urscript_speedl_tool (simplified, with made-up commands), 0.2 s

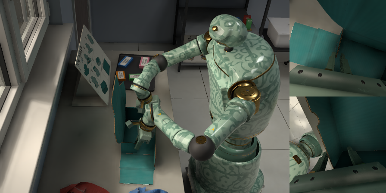R 92 1174 1281, 38 93 2, -92 38 5, 61. L 8 1169 1085, -30 95 -1, -6 -1 100, 16. Base. Camera 1941, 2 63 78, 100 -4 0

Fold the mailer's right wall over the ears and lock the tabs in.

right: speedl(in_tool([0.038, 0.012, -0.176, -0.38, 0.07, -0.02]), a=5)
right: rq_move(95)
left: speedl(in_tool([-0.025, -0.045, -0.159, -0.05, -0.30, 0.17]), a=5)
left: rq_move(218)
set_base([0.000, 0.000, 0.00])
